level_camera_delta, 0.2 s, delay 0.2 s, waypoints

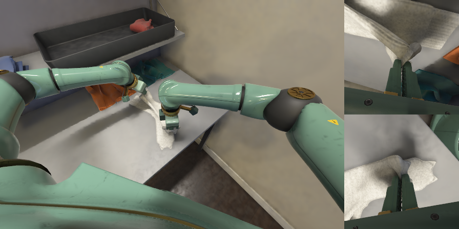R -4 487 281, 0 100 0, 10 0 -99, 4. L -157 486 501, 23 88 41, -88 0 48, 4. Base. Head 17 54. Camera 565, 0 81 58, 100 0 0

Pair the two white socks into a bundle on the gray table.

R479527493500500500501 L479525494499500500501 B500500500
